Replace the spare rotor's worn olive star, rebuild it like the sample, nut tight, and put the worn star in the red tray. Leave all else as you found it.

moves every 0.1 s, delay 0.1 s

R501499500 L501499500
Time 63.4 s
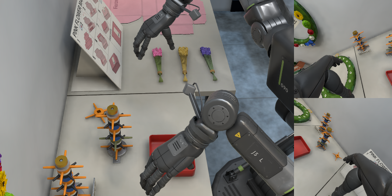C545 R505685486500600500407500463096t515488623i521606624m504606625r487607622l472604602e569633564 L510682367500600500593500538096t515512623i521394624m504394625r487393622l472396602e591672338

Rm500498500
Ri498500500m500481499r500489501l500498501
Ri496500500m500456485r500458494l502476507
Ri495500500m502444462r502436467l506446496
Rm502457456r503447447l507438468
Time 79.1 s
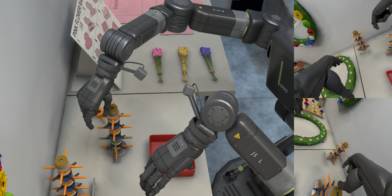C545 R465691416500600500432500427025t509520624i515577626m506543574r491540566l479539560e522658500 L510683366500600500593500538096t515512623i521394624m504394625r487393622l472396602e591672337

R516499519500500500500t505497501
R506500526t503494501
R501500527t499491502
R498500520t495490501
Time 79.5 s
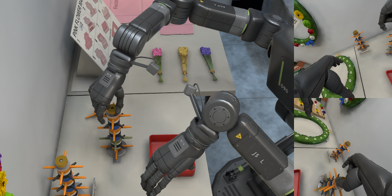C545 R472690422500600500432500427023t521522624i515577626m506543574r491540566l479539560e523656509 L510682366500600500593500538096t515512623i521394624m504394625r487393622l472396602e591672337

Rt492494500
hold
Rt499501500
hold
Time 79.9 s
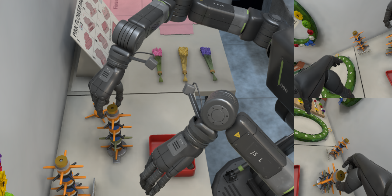C545 R471691426500600500432500427031t514514624i515577626m506543574r491540566l479539560e523657513 L510682367500600500593500538096t515512623i521394624m504394625r487393622l472396602e591672338

Rt501502500
hold
R495499500
R486499499
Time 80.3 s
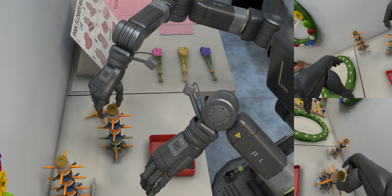C545 R471691426500600500432500427030t515516625i515577626m506543574r491540566l479539560e523657513 L510682367500600500593500538096t515512623i521394624m504394625r487393622l472396602e591672338

R480500496
R480500491t499505500
R486500483t500509500
R495499475t502510500
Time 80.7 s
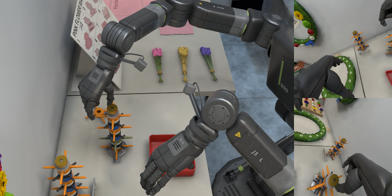C545 R463691425500600500432501427035t512510624i515577626m506543574r491540566l479539560e522658507 L510682367500600500593500538096t515512623i521394624m504394625r487393622l472396602e591672338

R508498475t505509500
R522498483t506506500e502494497
R526498498t504502500
R520498514t500498500
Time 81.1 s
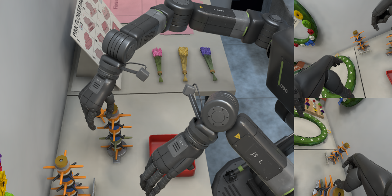C545 R467691416500600501432501427025t516520624i515577626m506543574r491540566l479539560e522657500 L510682366500600500593500538096t515512623i521394624m504394625r487393622l472396602e591672337

R510500521t499496500
R500500523
R491500520t494493500
R484500515t491494500
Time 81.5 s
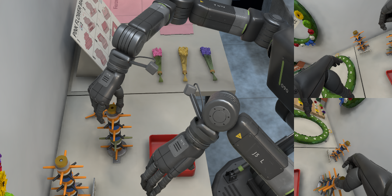C545 R471691423500600500432500427027t523518624i515577626m506543574r491540566l479539560e523656509 L511682366500600500593500538096t515512623i521394624m504394625r487393622l472396602e591672337

R479500507t487498500
R478500497t487506500
R484499485t492511499
R494498476t498509499
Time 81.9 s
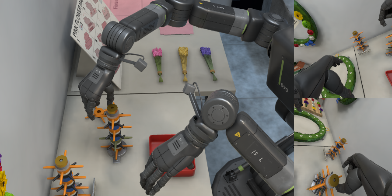C545 R463691425500600500432500427034t510511624i515577626m506543574r491540566l479539560e522658507 L510682367500600500593500537096t515512623i521394624m504394625r487393622l472396602e591672338

R508498477t502505500
R521498485t505502500e501495496
R525498500t506499501e501495513
R520499514t506496501e501497523
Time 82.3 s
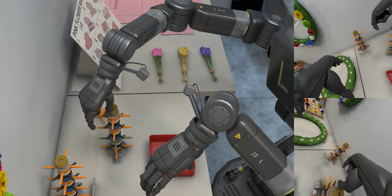C545 R467691416500600501432500427025t511520624i515577626m506543574r491540566l479539560e522657500 L510683367500600500593500538096t515512623i521394624m504394625r487393622l472396602e591672337

R511499522t504495501e501500525
R500500524t500494501e500503519
R491500521t497493500e500504512
R483500515t493494500e499504501
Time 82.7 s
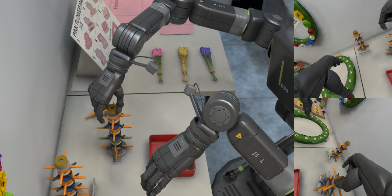C545 R471690423500600500432500427028t523517625i515577626m506543574r491540566l479539560e523656509 L511682367500600500593500538096t515512623i521394624m504394625r487393622l472396602e591672337

R479500507t489498500e499504492
R479500496t489505500e498502480
R485499485t492511499
R494499476t498512499
